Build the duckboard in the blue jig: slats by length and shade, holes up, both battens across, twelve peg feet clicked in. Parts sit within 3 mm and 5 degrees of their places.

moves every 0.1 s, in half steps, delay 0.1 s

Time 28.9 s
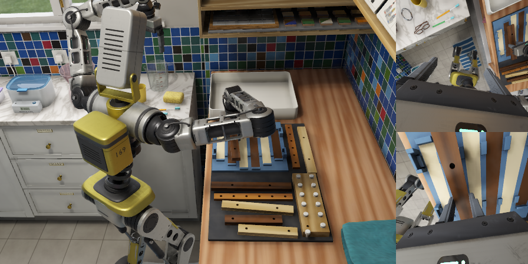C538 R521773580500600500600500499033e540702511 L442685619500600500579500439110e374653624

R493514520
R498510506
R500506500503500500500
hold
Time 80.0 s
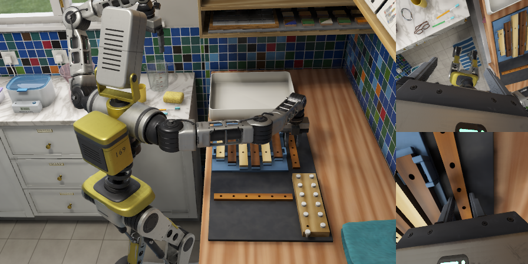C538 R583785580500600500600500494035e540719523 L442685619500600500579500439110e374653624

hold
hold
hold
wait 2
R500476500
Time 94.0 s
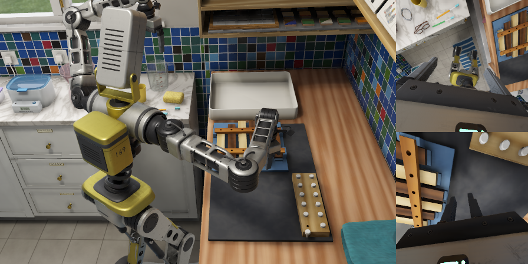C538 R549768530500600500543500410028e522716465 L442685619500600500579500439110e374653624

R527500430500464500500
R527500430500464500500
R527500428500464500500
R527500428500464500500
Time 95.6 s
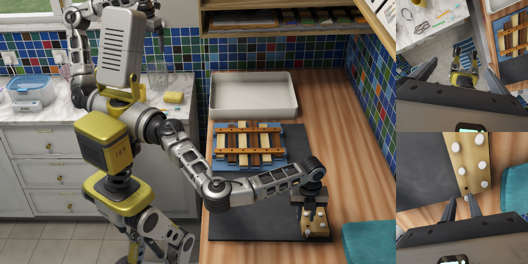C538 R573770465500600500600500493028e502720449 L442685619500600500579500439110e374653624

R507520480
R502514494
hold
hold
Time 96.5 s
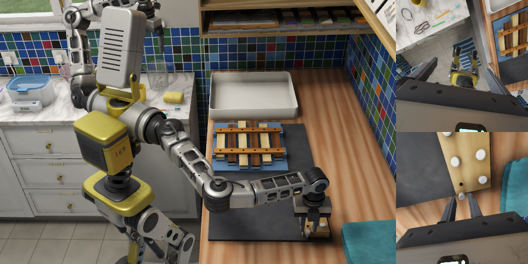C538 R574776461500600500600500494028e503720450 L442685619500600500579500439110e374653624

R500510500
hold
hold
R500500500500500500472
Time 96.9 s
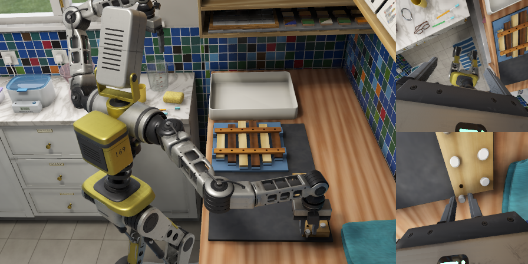C538 R574779461500600500600500495028e503720450 L442685619500600500579500439110e374653624

hold
hold
hold
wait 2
R500474500
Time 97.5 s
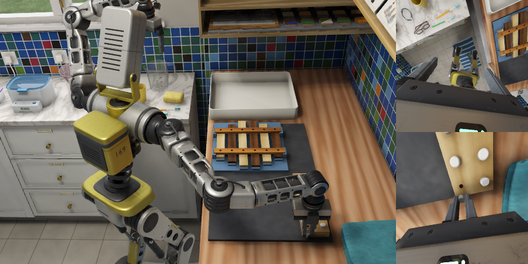C538 R574779461500600500600500495014e503720450 L442685619500600500579500439110e374653624

R499446504e499496499
R498430520e506496502
R498426541e515494508
R496442568e518492510
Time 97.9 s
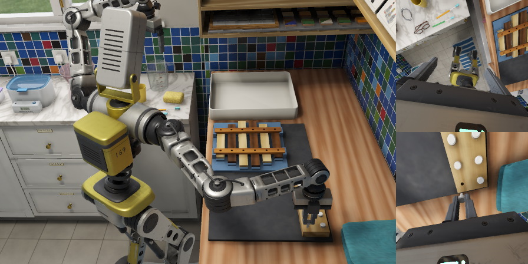C538 R574767464500600500600500495014e503719450 L442685619500600500579500439110e374653624

R493466593e522498514
R493486604
R494494607
R494498607
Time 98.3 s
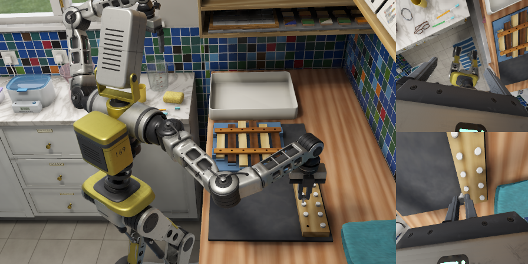C538 R573760485500600499600500495014e508718453 L442685619500600500579500439110e374653624

R492500605
R493500604
R495500605
R494500607
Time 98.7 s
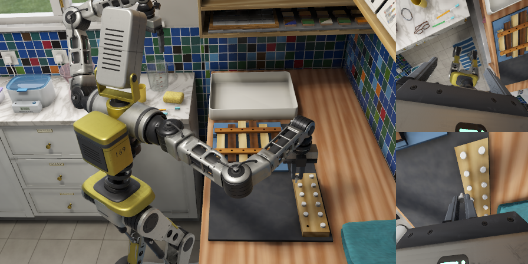C538 R572759508500600500600500495014e517716460 L442685619500600500579500439110e374653624

R492500605
R493500604
R495500605
R494500607
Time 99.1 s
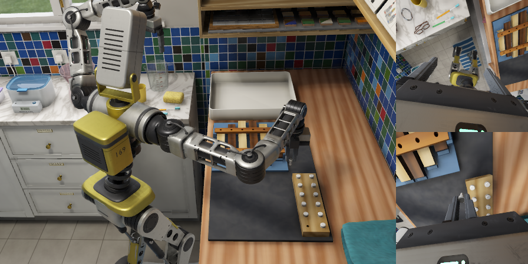C538 R571760529500600499600500495014e528714472 L442685619500600500579500439110e374653624

R492500605
R493500604e532488579
R495500605e526482582
R495500605e524488591
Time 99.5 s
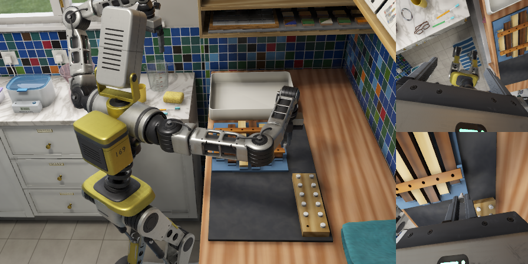C538 R569760553500600499600500495014e537712489 L442685619500600500579500439110e374652624

R493500604e517494590
R493502604
R493502604
R493506604
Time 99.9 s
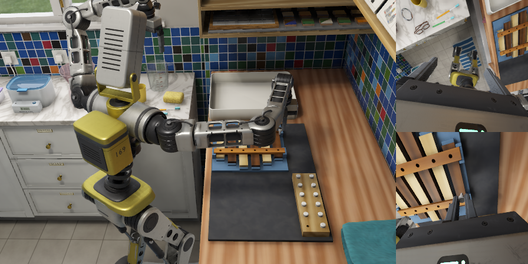C538 R568760579500600499600500495014e541710510 L442685619500600500579500439110e374652624

R494512597
R496520571
R497524543
R498522520
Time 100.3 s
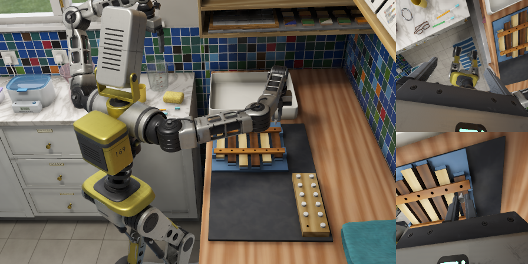C538 R567763597500600499600500495014e539711530 L442685620500600500579500439110e374653624

R500514506
R500506500
hold
hold
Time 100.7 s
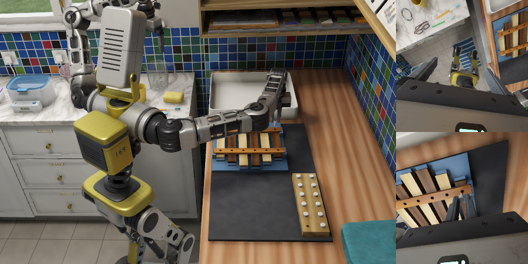C538 R567766599500600500600500495014e539712533 L442685619500600500579500439110e374653624

hold
R501508499500502500500
R503516497
R504520498
R503520500
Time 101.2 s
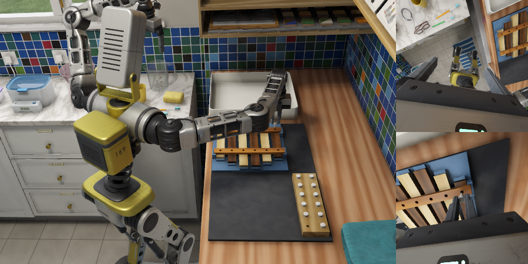C538 R567768599500600500600500494014e539713533 L442685619500600500579500439110e374653624

R499520501
R499518501
R500518500
R500520500
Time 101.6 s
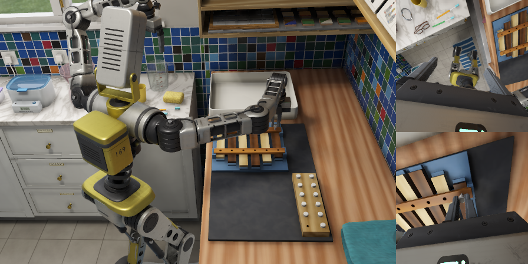C538 R567772599500600500600500494014e539715533 L442685619500600500579500439110e374653624

R500530500
R500534500
R500542500
R500546497
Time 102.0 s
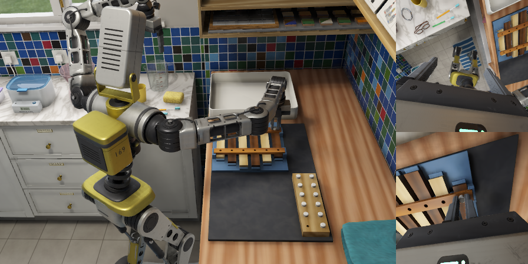C538 R567775599501600501600499494014e539716533 L442685619500600500579500439110e374652624

R500552497
hold
R500530497
R500510497
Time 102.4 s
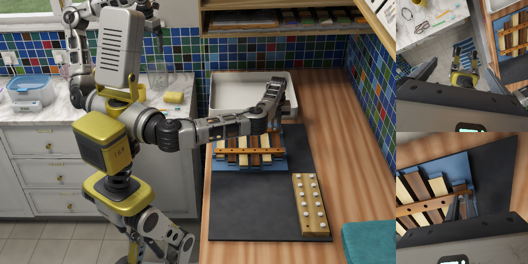C538 R567775599501600501600499494014e539717533 L441685619500600500579500439110e374652624

R499506499
hold
R499504499
hold
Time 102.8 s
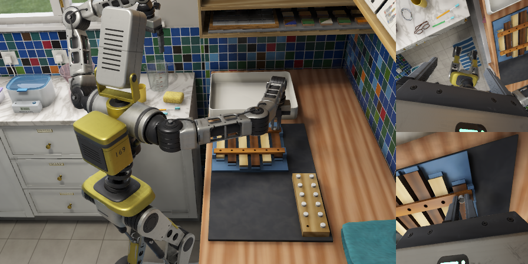C538 R567775599501600500600499494014e539717533 L442685619500600500579500439110e374653624

R499504499499500501510
R499504499499500501508
R499498499
R500476497
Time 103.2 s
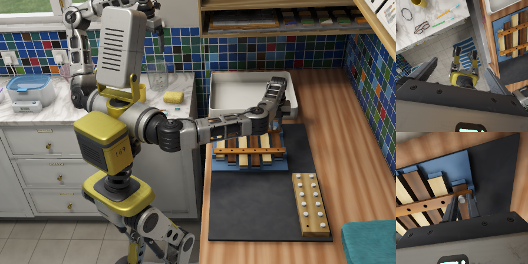C538 R567776599500600500600500494022e539717533 L442685619500600500579500439110e374653624

R502456489
R509460454
R515474417500500500506
R518486398
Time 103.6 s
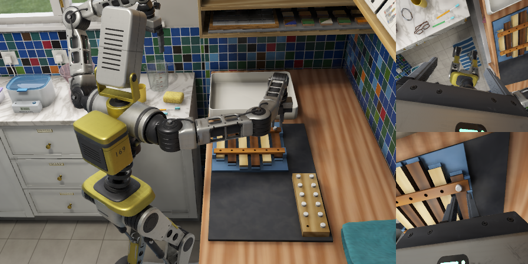C538 R568768592500600500600500494023e540714528 L442685620500600500579500439110e374653624

R518492398
R518498398
R517500397
R517502397
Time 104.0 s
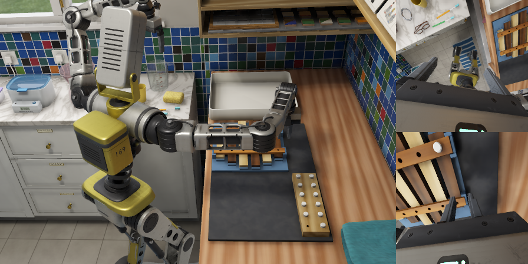C538 R572767569500600500600500494028e541713507 L442685619500600500579500439110e374653624

R517502397
R518502396
R519502397
R518508401
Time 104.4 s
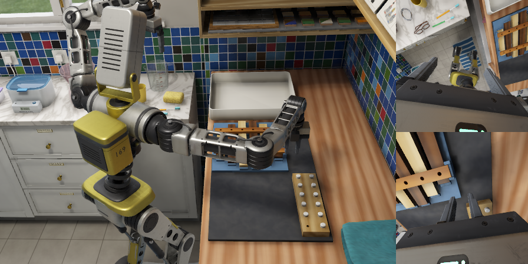C538 R576767546500600500600500494028e536714488 L442685619500600500579500439110e374653624

R514516408
R511522430
R509526457
R503522481
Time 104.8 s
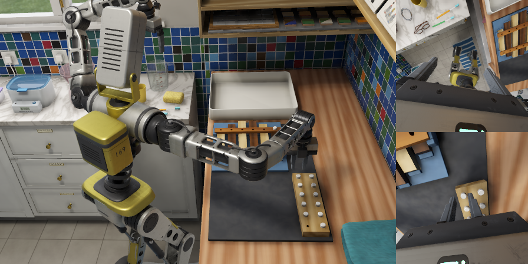C538 R579771528500600500600500494028e530715475 L442685619500600500579500439110e374653624

R501514496
R500506500
hold
hold
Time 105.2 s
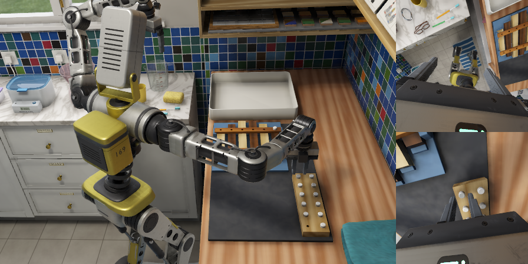C538 R579774526500600500600500494028e529715474 L442685619500600500579500439110e374653624

R499514501
R500524500500498500500
R500524500
R500518500
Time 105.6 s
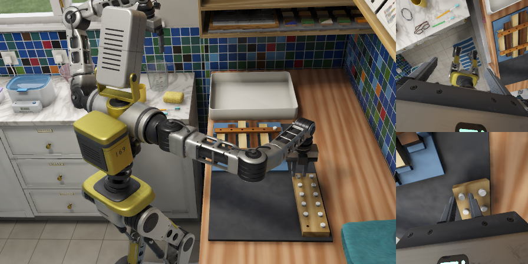C538 R579777526500600500600500495028e529715474 L442685619500600500579500439110e374653624

R500510500
hold
hold
R500500500500500500472
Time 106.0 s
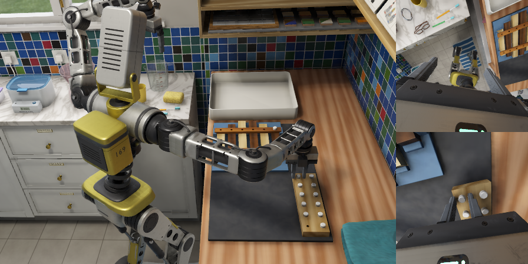C538 R579779526500600500600500495028e529715475 L442685619500600500579500439110e374653624

hold
hold
hold
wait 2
R500474500
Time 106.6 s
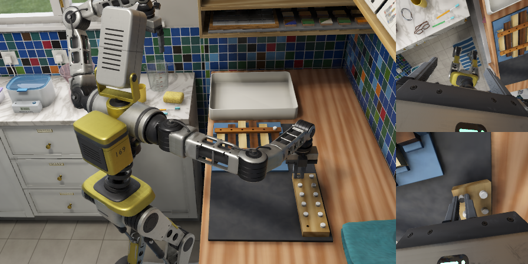C538 R579779526500600500600500495014e529715475 L442685619500600500579500439110e374653624

R499444501
R496420507
R493410520
R480432552
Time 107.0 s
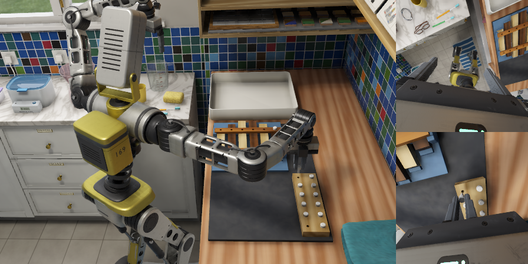C538 R578765528500600500600500495014e529714474 L442685619500600500579500439110e374653624

R469462583
R463484599e527490554 Le500502500
R462496603e525486559
R463508599
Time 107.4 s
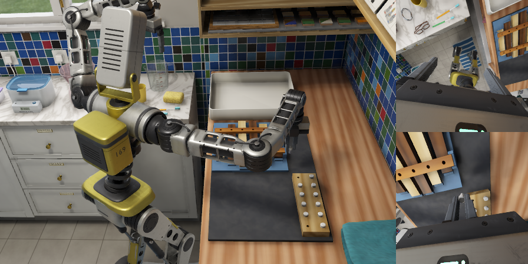C538 R573758543500600499600500495014e534713483 L442685619500600500579500439110e374653624

R467522591
R477534565
R487538536
R494528513
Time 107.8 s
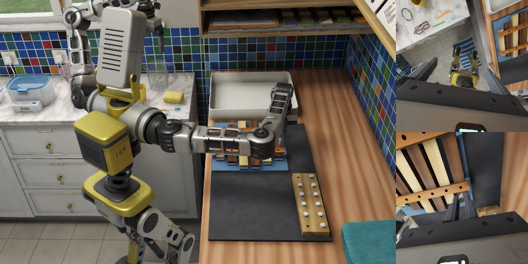C538 R566763563500600499600500495014e539712496 L442685620500600500579500439110e374653624

R500516503
hold
hold
hold
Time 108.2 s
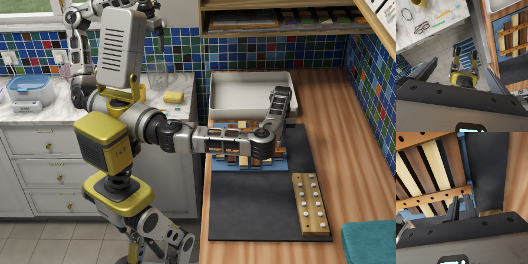C538 R565766564500600500600500495014e539713497 L442685619500600500579500439110e374653624

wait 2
R500508497
R500514497500502500500
R501520499
R500522500
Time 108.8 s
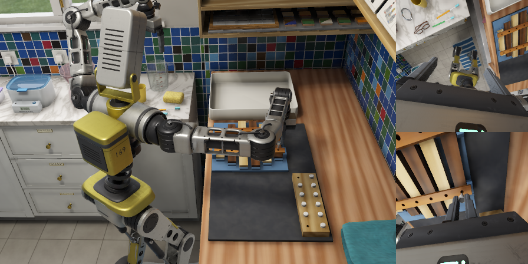C538 R565768564500600500600500494014e539714497 L442685619500600500579500439110e374653624

R500520500
R500518500
R500518500
R500520500
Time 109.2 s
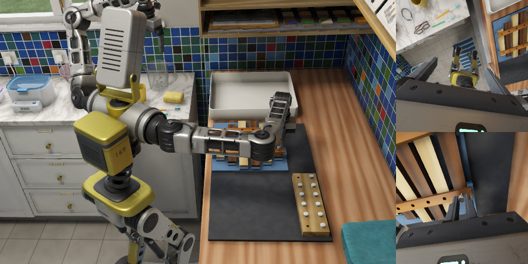C538 R566772564500600500600500494014e539715497 L442685619500600500579500439110e374653624

R500526500
R500528500
R500532500
R499538499
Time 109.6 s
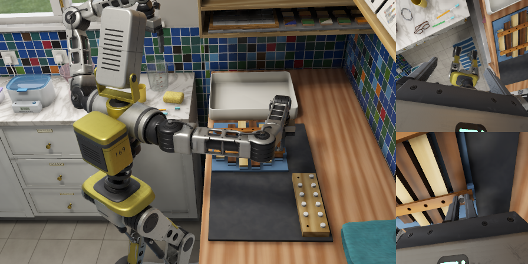C538 R566776564500600500600500494014e539716497 L442685619500600500579500439110e374653624

R499542499
R499542499499500501500
R499526499
R499508499
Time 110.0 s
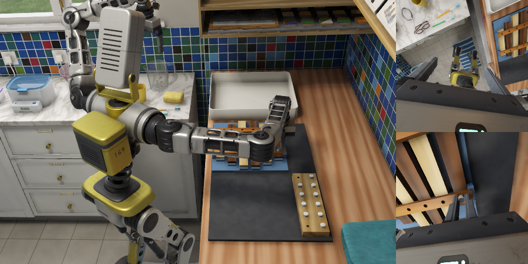C538 R566776564501600501600499494014e539716497 L442685619500600500579500439110e374653624

R499504499
hold
hold
hold
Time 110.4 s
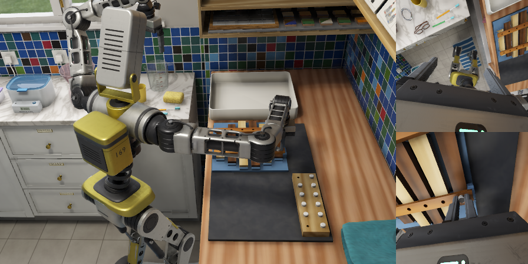C538 R566776564501600500600499494014e539716497 L442685619500600500579500439110e374653624

R500500500500500500500
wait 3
R500500500500500500510
R500500500500500500508
hold
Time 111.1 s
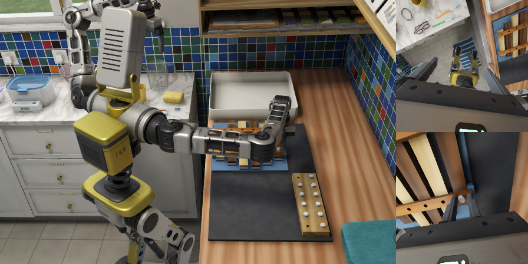C538 R566776564501600500600499494023e539716497 L442685619500600500579500439110e374653624

R503484497
R504466493
R519464469
R538474443499500501506
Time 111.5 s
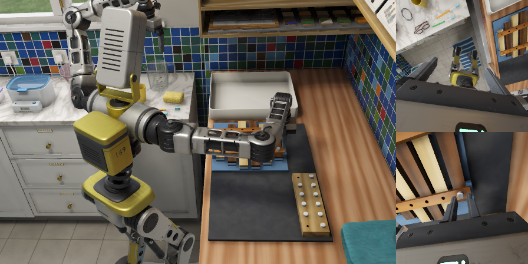C538 R567771562501600500600499494022e539715496 L442685619500600500579500439110e374653624

R551486425
R555494420
R555498420
R553502422
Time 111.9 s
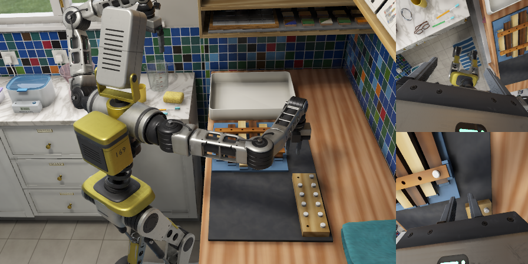C538 R578768546500600500600500494028e536715488 L442685619500600500579500439110e374653624

R552508423
R551510428
R539516444
R523522465
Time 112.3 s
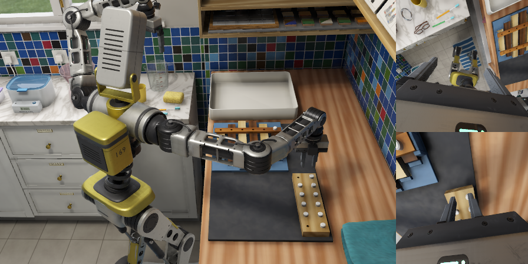C538 R589770529500600500600500494028e534715483 L442685619500600500579500439110e374653624

R513522482
R505514494
R500508500
hold
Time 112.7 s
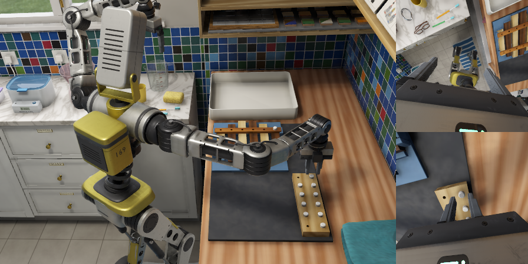C538 R591773526500600500600500494028e534716482 L442685619500600500579500439110e374653624

hold
R499512501
R499522501500498500500
R499524501
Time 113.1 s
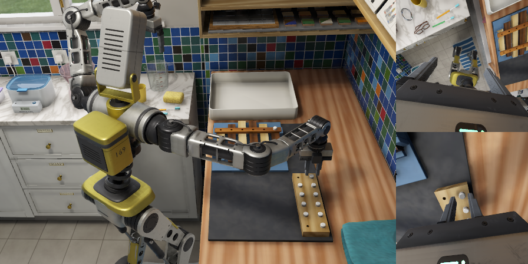C538 R591776526500600500600500494028e534716482 L442685619500600500579500439110e374653624

R500518500
R500508500
hold
R500500500501500499472
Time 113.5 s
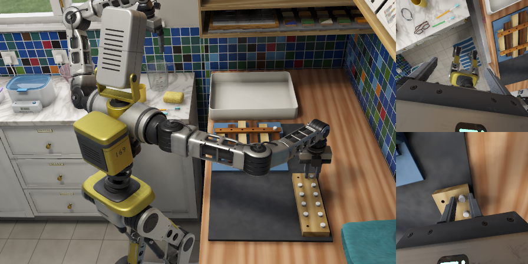C538 R591779526500600500600500495028e534716482 L442685619500600500579500439110e374653624

hold
hold
hold
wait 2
R500476500
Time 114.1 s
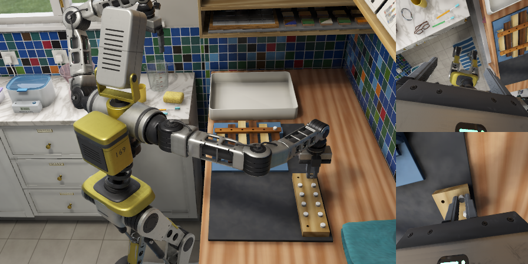C538 R591779526501600500600499495015e533716482 L442685619500600500579500439110e374653624

R499450501
R497426503
R494416513
R480432541499500501500
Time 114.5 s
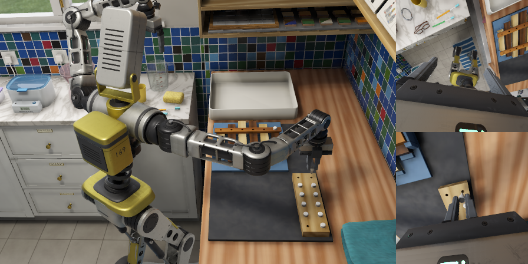C538 R590766526501600501600499495015e533715482 L442685619500600500579500439110e374653624

R465456573
R457476588e515488535 Le501500499
R456488592
R456496592
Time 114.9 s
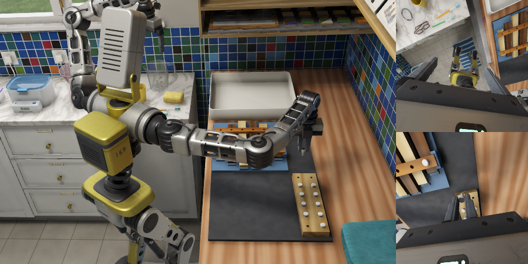C538 R583757542500600500600500495015e536713487 L442685619500600500579500439110e374653624

R454500591
R454500591
R455500593
R455502593
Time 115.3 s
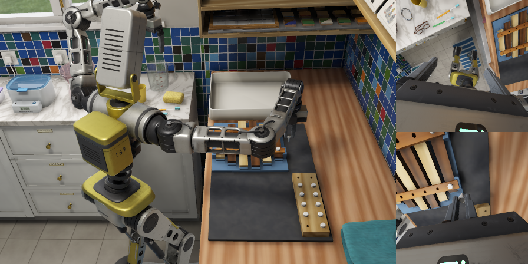C538 R573757563500600500600500495015e539712498 L442685619500600500579500439110e374653624

R454502591
R456502589
R457506590e499490571
R457514588e496494574
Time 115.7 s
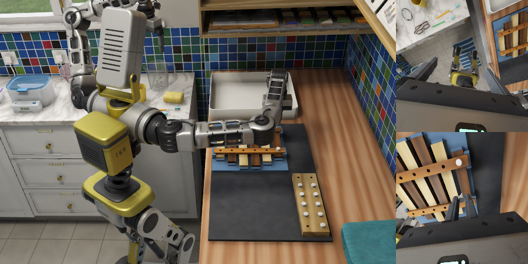C538 R563757583500600500600500495015e541712513 L442685619500600500579500439110e374653624

R461520580
R474530557
R486534531
R495526512
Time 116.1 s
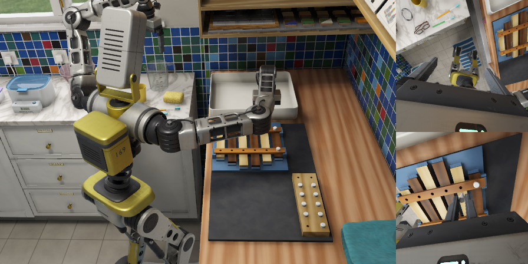C538 R556763599500600500600500495015e540712528 L442685620500600500579500439110e374653624

R497516503
hold
hold
hold
